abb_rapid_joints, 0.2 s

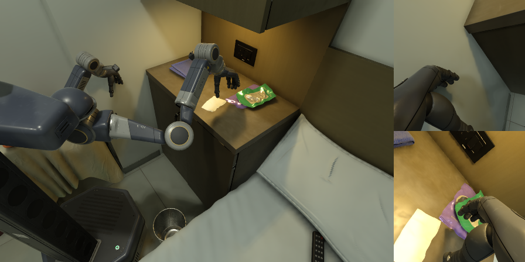R joints 79 82 -50 71 51 -89 9, 452 -636 890, -6 -10 -99, 83 -56 1, 74, tips 15 5 125, 21 94 126, 4 95 125, -12 97 122, -28 98 106. L joints -39 53 -1 81 -22 -103 28, 528 -76 797, 0 0 -100, -100 0 0, 96, tips 15 12 123, 21 -106 124, 4 -106 125, -13 -107 122, -28 -104 102. Torso joints 359. Camera -321 -631 1417, 69 10 -72, 14 -99 0
T_ROB_R: MoveAbsJ [78.7,81.8,-49.5,70.9,50.8,-88.6,9.2], vmax, fine, tool0;
T_ROB_R: g_MoveTo 74.4;
T_ROB_R: Set_thumb [15.4,4.7,125.0];
T_ROB_R: Set_index [20.9,93.7,125.9];
T_ROB_R: Set_middle [4.1,94.6,125.2];
T_ROB_R: Set_ring [-12.3,96.7,121.5];
T_ROB_R: Set_little [-27.7,97.6,105.9];
T_ROB_L: MoveAbsJ [-38.6,52.9,-0.6,81.3,-22.4,-102.8,27.8], vmax, fine, tool0;
T_ROB_L: g_MoveTo 96.0;
T_ROB_L: Set_thumb [15.0,12.0,123.1];
T_ROB_L: Set_index [21.1,-105.6,124.2];
T_ROB_L: Set_middle [4.0,-106.2,125.3];
T_ROB_L: Set_ring [-12.6,-106.9,121.5];
T_ROB_L: Set_little [-28.2,-104.4,102.2];
Set_torso [358.9];

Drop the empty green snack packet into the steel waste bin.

T_ROB_R: MoveAbsJ [73.5,84.1,-49.9,56.9,48.1,-82.0,5.3], vmax, fine, tool0;
T_ROB_R: g_MoveTo 81.4;
T_ROB_R: Set_thumb [15.3,-2.0,124.3];
T_ROB_R: Set_index [20.9,95.4,124.7];
T_ROB_R: Set_middle [4.1,95.6,125.2];
T_ROB_R: Set_ring [-12.3,96.5,121.6];
T_ROB_R: Set_little [-27.6,96.6,106.8];
